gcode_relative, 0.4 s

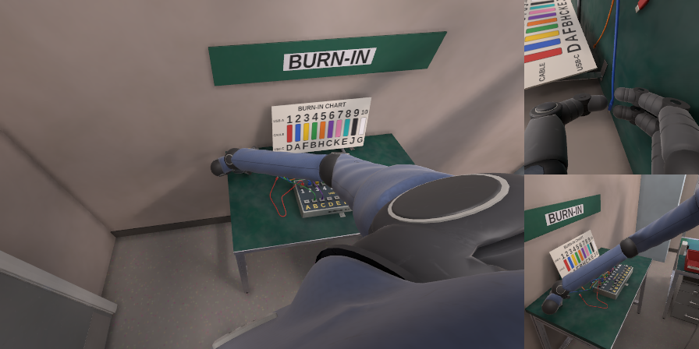R 833 -516 49, 18 -86 -48, -6 47 -88, 8, tips 0 -17 158, 15 13 159, -15 13 160. Base. Head -35 50. Camera 121 -52 951, 52 -36 -77, -57 -82 0

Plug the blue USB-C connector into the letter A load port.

G91 G1 X0.0 Y0.0 Z0.0 A0.0 B0.0 C0.0 S22.7
M100 (thumb) 0.0 -1.3 0.5
M100 (index) 0.0 0.4 -0.4
M100 (middle) 0.0 2.5 0.0
